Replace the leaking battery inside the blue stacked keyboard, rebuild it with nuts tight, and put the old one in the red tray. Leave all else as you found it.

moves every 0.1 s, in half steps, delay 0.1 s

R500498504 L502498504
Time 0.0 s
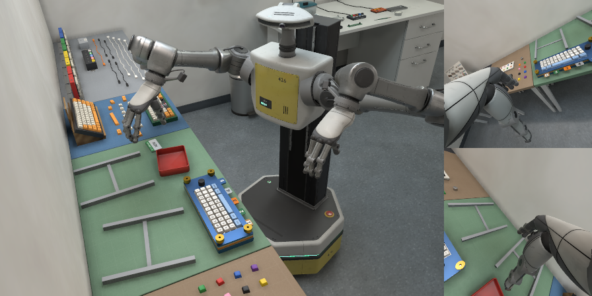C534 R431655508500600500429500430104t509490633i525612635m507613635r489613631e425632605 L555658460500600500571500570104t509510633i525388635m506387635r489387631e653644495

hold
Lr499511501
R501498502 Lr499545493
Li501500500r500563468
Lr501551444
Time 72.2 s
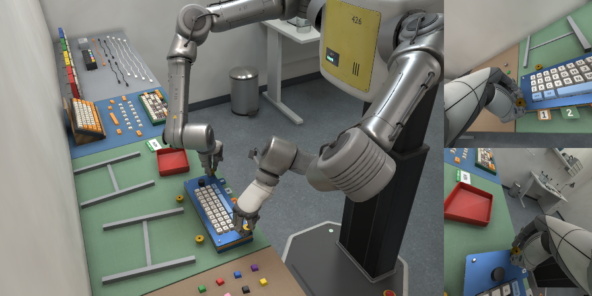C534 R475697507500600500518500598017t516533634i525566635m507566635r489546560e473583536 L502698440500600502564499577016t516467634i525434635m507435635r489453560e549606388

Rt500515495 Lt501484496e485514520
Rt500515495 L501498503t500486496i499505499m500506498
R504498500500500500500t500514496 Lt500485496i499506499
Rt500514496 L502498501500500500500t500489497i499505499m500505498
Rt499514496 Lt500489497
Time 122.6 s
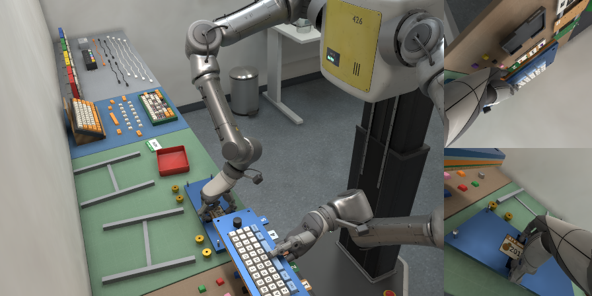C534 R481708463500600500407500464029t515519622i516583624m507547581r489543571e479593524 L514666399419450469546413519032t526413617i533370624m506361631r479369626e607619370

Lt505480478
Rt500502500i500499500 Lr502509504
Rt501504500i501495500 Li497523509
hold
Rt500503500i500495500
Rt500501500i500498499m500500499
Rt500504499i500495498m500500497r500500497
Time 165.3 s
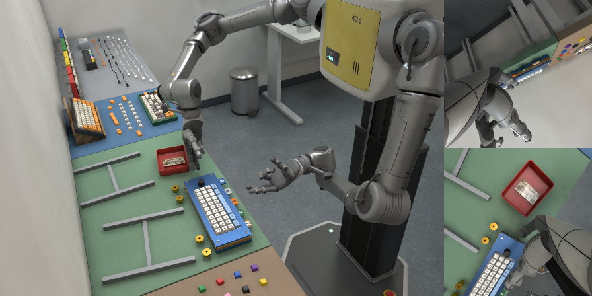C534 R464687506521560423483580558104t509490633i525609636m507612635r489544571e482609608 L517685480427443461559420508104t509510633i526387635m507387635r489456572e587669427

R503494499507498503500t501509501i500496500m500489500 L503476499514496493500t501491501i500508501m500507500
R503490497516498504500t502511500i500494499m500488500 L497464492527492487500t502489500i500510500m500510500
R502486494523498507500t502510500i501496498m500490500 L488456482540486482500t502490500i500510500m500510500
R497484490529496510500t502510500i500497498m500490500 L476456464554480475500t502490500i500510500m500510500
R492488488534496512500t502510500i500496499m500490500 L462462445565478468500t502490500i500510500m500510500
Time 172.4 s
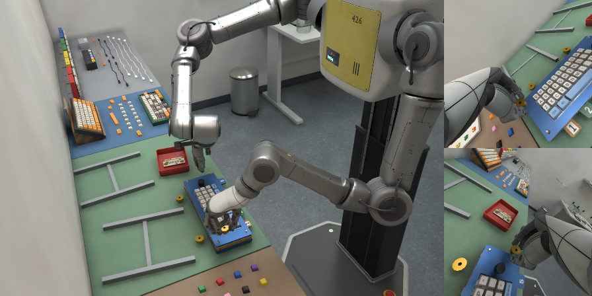C534 R470690505499600499481501598017t516535634i526568635m507567635r488547560e471600553 L488690434500600501598500521016t516468634i526434635m506436635r489455561e593673433

R523502507501504498500t501514496 L552502526498394499500t500486496e484508545
Rt501514496 L547502522498404499500t500486496e473510576
Rt501514496 L538500518499426497500t500486496e474508574
Rt501514496 L526500515499450497500t500486496
Rt501514496 L514502508499474497500t500486496
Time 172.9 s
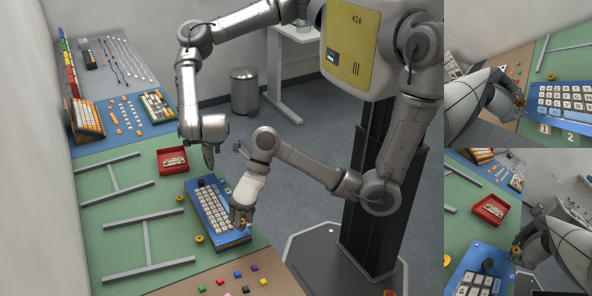C534 R476691507500600500485500599017t516535634i526568635m507567635r488547560e471601554 L499690440499600501548500588016t516468634i526434635m506436635r488453560e592675445

Rt501514496 Lt500486496
Rt501514496 L503500499t500486496
Rt501514496 Lt500486496
Rt501514496 Lt500486496
Rt501514496 Lt500486496
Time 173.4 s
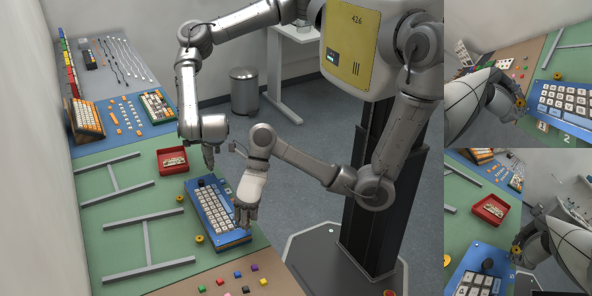C534 R476691507500600500485500599017t516535634i526568635m507567635r488547560e471601554 L501691440500600500537500593016t516468634i526434635m506436635r488453560e590675449

R502504501t501514496 L502506501t500486496
R503516497t501514496 L504518500t500486496
R505522498t501514496 L505524498t499487496
R504518500t501514496 L505520498t499487496m500507497
R503512499t501514496 L503512499t499487497
R503508499t501514496 L502508501t499486497
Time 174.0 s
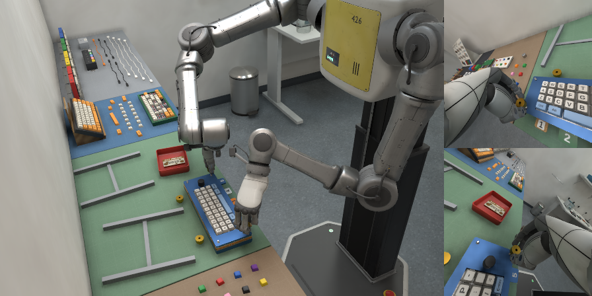C534 R476694507500600500485500599017t516535634i526568635m507567635r488547560e472604553 L502695440500600500537500593016t516468634i526434635m506436635r488453560e592676449

R502506501t501514496 L502506501t499486496
R502506501t501514496 L502506501t499486496
R502506501t501514496 L502506501t499486496
Rt501514496 Lt499486496
R502500501t501514496 L502500501t499486496
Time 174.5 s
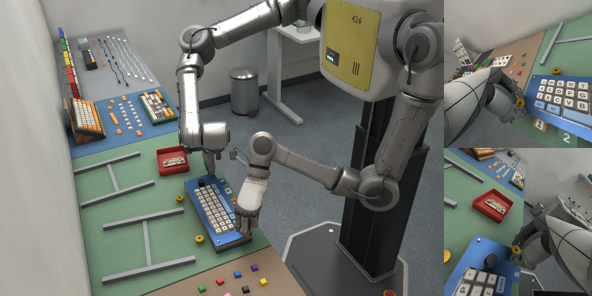C534 R476697507500600500485500599017t516535634i526568635m507567635r488547560e473605553 L501697440500600500537500593016t515468634i526434635m506436635r488453560e593676450

Rt501514496 Lt499486496
Rt501514496 Lt499486496
Rt501514496 Lt499486496
Rt501514496 Lt499486496
Rt501514496e498486488 Lt499486496
Rt501514496e494460472 Lt499486496
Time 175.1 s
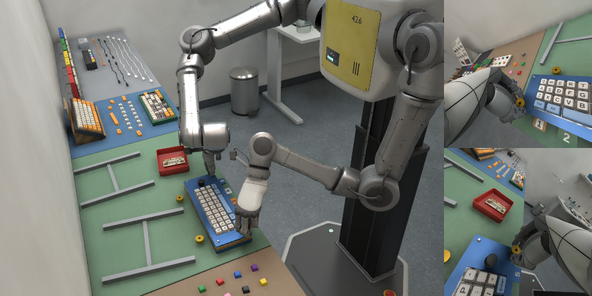C534 R476697507500600500485500599017t516535634i526568635m507567635r488547560e473605553 L501697440500600500537500593016t515468634i526434635m506436635r488453560e593676450

Rt501515496e494438452 Lt499486496
R503498499t501515496e498432443 Lt498486496
Rt501515496e503434441 Lt498486496
Rt501514495e507440440 Lt498486496
Rt501514495e512444438 Lt498486496m500507497
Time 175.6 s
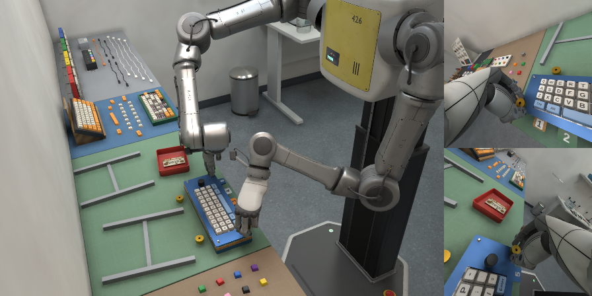C534 R476697507500600500485500599017t516535634i526568635m507567635r488547560e472591542 L501697440500600500537500593016t515468634i526434635m506436635r488453560e593676450

R502496501501502498500t501514495e514450450 L502500501500502500500t498486496
R502496501501510498500t501514496e510478471 L502500501500510500500t498486496e503494486
R501498503500520500500t501514496 L501500503500520500500t498486496e509502473
R501498503500538500500t501514496m499493497 L501500503500538500500t498486496
R501496503500558500500t501514496 L499498502500558500500t498487496
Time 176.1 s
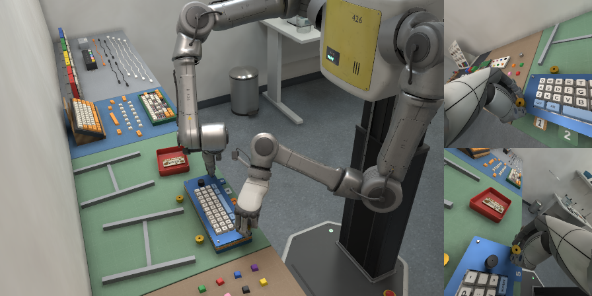C534 R476697507500600500492500600017t516535634i526568635m507567635r488547560e474582533 L502697440500600500544500590016t516468634i526434635m507436635r488453560e594676447

R501498503500586500500t501515496 L500500500500586500500t498486496e547484401
R501498503500606500500t501515496 L500500500500606500500t498486496
R501498503498616499500t501515496 L502498501502616501500t498486496e542450351
R501498503498618499500t501515496 L501500503502618501500t498486496
R501498503498618499500t501515496 L501500503502618501500t498486496
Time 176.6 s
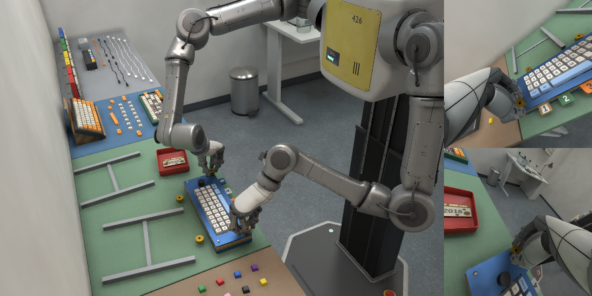C534 R476697507500600500564500577017t516534634i526568635m507567635r488547560e471590545 L501697440501600499594500535016t515468634i525435635m506436634r488453560e605670421

R502498505498616499500t501515496 L501498503502618501500t498486496i499506498
R502498505498618499500t501515496e495514606 L502498501504618502500t498486496
R503498503498618499500t501515496m500494498 L502500501504618500500t498486496
R503498503498618499500t501515495 L502500501503618499500t498485496e404374413
R503498503496618498500t501515495 L503498499503616499500t498486496
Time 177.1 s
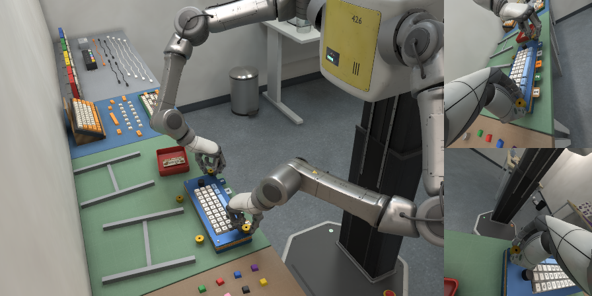C534 R475697507500600501599501484017t516534635i526567635m507567635r488547560e469594570 L501698440500600499577499436016t515469634i525435635m506436634r488453560e598643386

R505498504496618500500t501515495 L502498501503616499500t498486496e386428488
R505498504497616501500t501515496 L502498501501618498500t497486496
R506498502498618499500t501515496 L502498501501620498500t497486496
R506498500498618499500t501515495 L502498501501618498500t497486496
R507496499497618501500t501515495 L502498501499618497500t497486496
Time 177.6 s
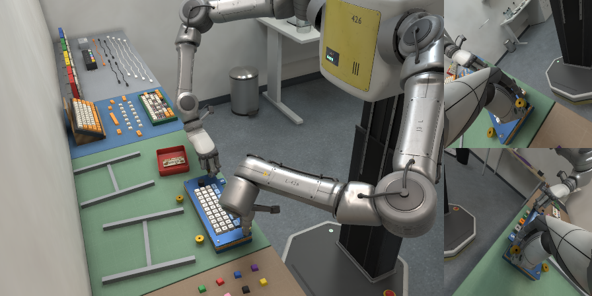C534 R475697507501600501536501407017t516534634i526567635m507567635r488547560e473591594 L501698441499600500485500401016t515468634i526435635m506436634r488453560e572626382

R507496499497618501500t501515496i499494499e490472472 L503500499499620497500t497486496
R506496496499616502500t501515496e492504471 L503500499499620497500t497486496
R505496498501616503500t501516496e501548483 L502498501496618498500t497486496
R506498500502616501500t501517495 L500498500496618500500t497486496e421466554
R506498500502618501500t501517495 L500498500496620500500t497486496e423440546
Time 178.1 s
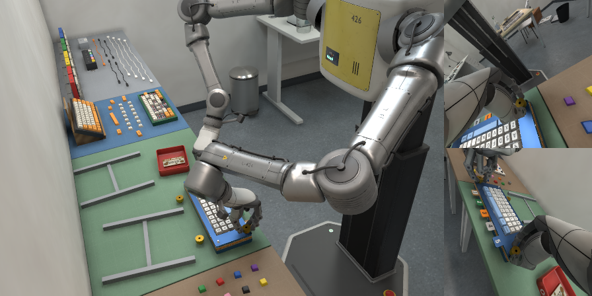C534 R475697507501600499438500422017t516533635i526566635m507566635r488547560e472589591 L502698441499600501407500463016t515468634i526435635m507436634r488453560e549621395

R505498498501618503500t501516495 L500498500498620499500t497486496e427428541
R505498498503618503500t501516495 L500498500498618499500t497486496e442436535
R503498497504616502500t501516495 L500498500498618499500t497486496e459448526
R503498497504604502500t501515495 L500498500497606501500t497486496e465446522
R505498498503562503500t501516495 L499498502497564501500t497486496
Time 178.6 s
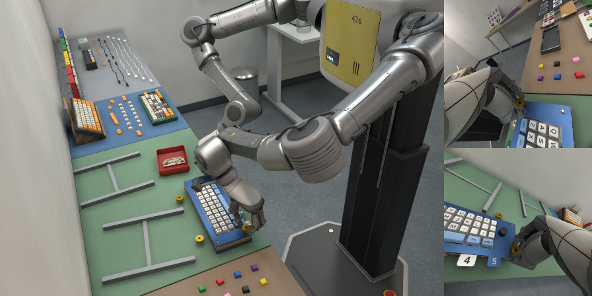C534 R476697507501600499401502514017t516534635i526567635m507566635r488547560e473606578 L502698440500600501421499561016t515468634i526435635m507436634r488453560e535606403

Rt501516495 Lt497486496e487482512
Rt501515496i498493498 Lt497486496
R503498499500500500500t501515496 Lt496487496
Rt501515496 Lt496487496
Rt500510497i499495498m500496498 Lt498491498i499504499m500505498
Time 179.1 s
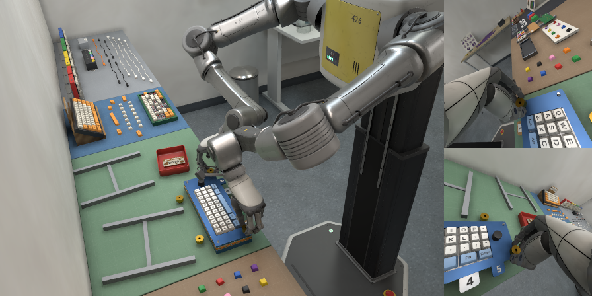C534 R476697507500600500408500540017t516534634i526568636m507567635r488547560e474611573 L502698440500600500441500581016t516468634i526434635m507436635r488453560e532600405

R500498500500498500500t500502500i500499500m500499500 L499498502t499498500i500501500m500501500
R500496500500496500500t500499500i501500500m500500499 L499496502500498500500t500501500i500499500m500499500
R500494500500494500500i500501500m500501500 L499494502500494500500
R500490500500488500500t500500499 L500490500500488500500t500501500
R502482501500476500500t500500499i500501500m500501500 L500482500499476502500t500501500i500500499m500500499
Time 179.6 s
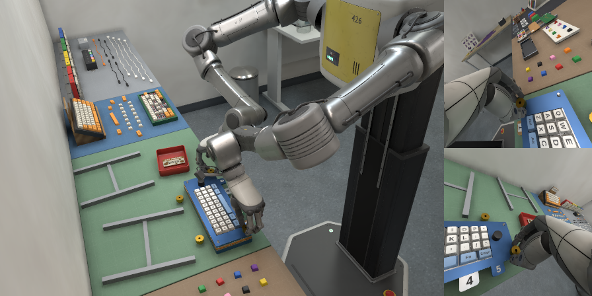C534 R476697507500600500408500538020t515532635i526569636m507568635r488547560e474611573 L501697440500600500439500580020t515469634i526432636m507434635r488453560e532600405

R502478501500456500500t500497500i500504500m500504500 L500478500499456502500t499504500i500497500m500497500
R502486501500424500500t499494500i500505500m500505500r500498504e489446543 L502484501500424500500i500493500m500493500r500502504
R502494501500398500500t499496500r501497507e491436559 L502494501501398498500i500494500r501503507
R502498501498386499500r501497507e497432570 L502500501501386498500t500501500i500497500r501503507
R502498501498384499500r500499506e502432570 L503500499500384500500t500499500r500501506
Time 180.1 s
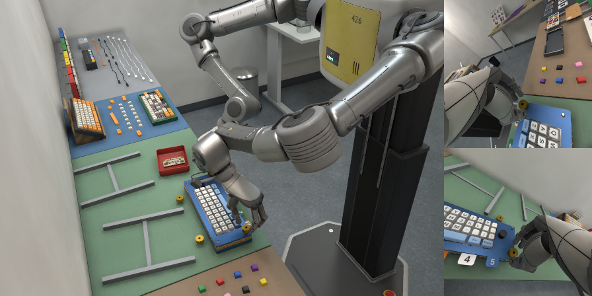C534 R476694507500600501401500488030t515528634i526574636m507573635r489545564e472601581 L501694441500600500408500540030t515473634i526427635m507427635r489455564e534602403

R504498502498382499500r500500504 L503500497502382501500r500500504e540512456
R504498502498382499500r500500503 L503500497502382501500
R503498503498382499500e505454535 L503498497502384501500
R501498503498384499500 L503498499502384501500r500500501
R501498503499384497500 L503498499502382501500e576498436
